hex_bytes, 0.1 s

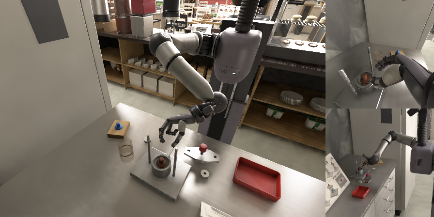R 25 400 362, -37 65 -66, -87 0 49, 27, tips 12 20 105, 20 59 106, 5 59 105, -8 34 55. Base. Camera 510, 1 59 80, 100 -2 0

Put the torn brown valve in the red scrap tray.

7FF8047FC800800800AB6800800800800800800800800800800800800800800800
